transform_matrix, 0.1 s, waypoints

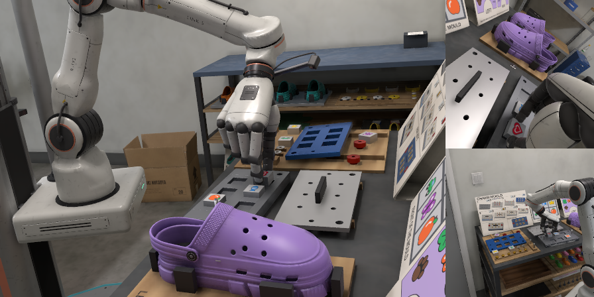R 526 -254 852, 1 1 -100, -43 -90 -1, 14, tips 21 42 176, 21 91 178, 9 64 89, -14 61 79, -31 59 72. Base. Camera 482 -1199 1224, -4 95 -31, 99 0 -11
matrix: 0.904 -0.427 0.012 0.526 -0.427 -0.904 0.007 -0.254 0.008 -0.012 -1.000 0.852; gripper: 0.014; thumb: 0.021 0.042 0.176; index: 0.021 0.091 0.178; middle: 0.009 0.064 0.089; ring: -0.014 0.061 0.079; little: -0.031 0.059 0.072
base: 0.000 0.000 0.000

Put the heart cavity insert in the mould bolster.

matrix: 0.907 -0.420 0.006 0.526 -0.420 -0.908 0.002 -0.254 0.005 -0.005 -1.000 0.851; gripper: 0.000; thumb: 0.023 0.062 0.170; index: 0.024 0.071 0.171; ring: -0.015 0.061 0.079; little: -0.030 0.059 0.074
